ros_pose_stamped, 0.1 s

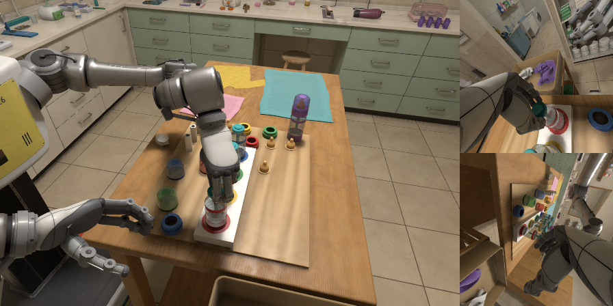R 619 -150 1052, 90 10 -42, -18 97 -16, 78, tips 11 4 134, 25 98 136, 6 98 135, -11 99 131. L 692 60 1013, 0 0 -100, -68 73 1, 31, tips 14 -25 134, 26 -73 136, 7 -73 135, -11 -47 60. Base. Camera 858 -357 1499, -24 73 -64, 94 33 2
right_pose: {position: {x: 0.6189, y: -0.1504, z: 1.0521}, orientation: {x: -0.120, y: 0.835, z: -0.016, w: 0.537}}
right_gripper: {position: 0.0778}
right_thumb: {thumb_x: 0.0110, thumb_y: 0.0042, thumb_z: 0.1339}
right_index: {index_x: 0.0246, index_y: 0.0981, index_z: 0.1355}
right_middle: {middle_x: 0.0064, middle_y: 0.0984, middle_z: 0.1353}
right_ring: {ring_x: -0.0112, ring_y: 0.0988, ring_z: 0.1313}
left_pose: {position: {x: 0.6924, y: 0.0596, z: 1.0129}, orientation: {x: 0.365, y: -0.931, z: -0.003, w: 0.001}}
left_gripper: {position: 0.0312}
left_thumb: {thumb_x: 0.0144, thumb_y: -0.0254, thumb_z: 0.1340}
left_index: {index_x: 0.0261, index_y: -0.0729, index_z: 0.1357}
left_middle: {middle_x: 0.0066, middle_y: -0.0726, middle_z: 0.1353}
left_ring: {ring_x: -0.0108, ring_y: -0.0471, ring_z: 0.0602}
base: {forward: 0.0000, left: 0.0000, turn_left: 0.000}

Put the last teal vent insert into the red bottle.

right_pose: {position: {x: 0.6188, y: -0.1505, z: 1.0522}, orientation: {x: -0.120, y: 0.835, z: -0.017, w: 0.537}}
right_gripper: {position: 0.0776}
right_thumb: {thumb_x: 0.0114, thumb_y: 0.0038, thumb_z: 0.1339}
right_index: {index_x: 0.0245, index_y: 0.0974, index_z: 0.1356}
right_middle: {middle_x: 0.0064, middle_y: 0.0976, middle_z: 0.1353}
right_ring: {ring_x: -0.0113, ring_y: 0.0991, ring_z: 0.1313}
left_pose: {position: {x: 0.6926, y: 0.0593, z: 1.0074}, orientation: {x: 0.364, y: -0.931, z: -0.002, w: 0.001}}
left_gripper: {position: 0.0166}
left_thumb: {thumb_x: 0.0135, thumb_y: -0.0434, thumb_z: 0.1299}
left_index: {index_x: 0.0248, index_y: -0.0639, index_z: 0.1336}
left_middle: {middle_x: 0.0064, middle_y: -0.0646, middle_z: 0.1323}
left_ring: {ring_x: -0.0108, ring_y: -0.0465, ring_z: 0.0604}
